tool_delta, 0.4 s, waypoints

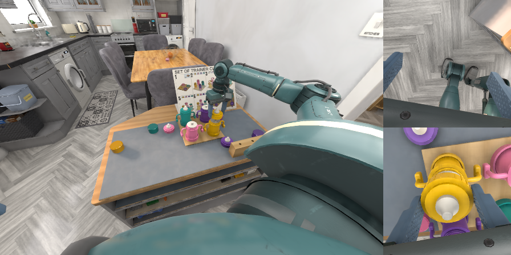R 123 362 521, 0 100 0, -92 0 -38, 61. L -460 313 49, 0 100 -1, 71 1 70, 110. Base. Head -38 41. Camera 512, 0 66 75, 100 0 0

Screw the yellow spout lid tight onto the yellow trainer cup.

R501503528500500500487 L499501500 B500500500 E501500
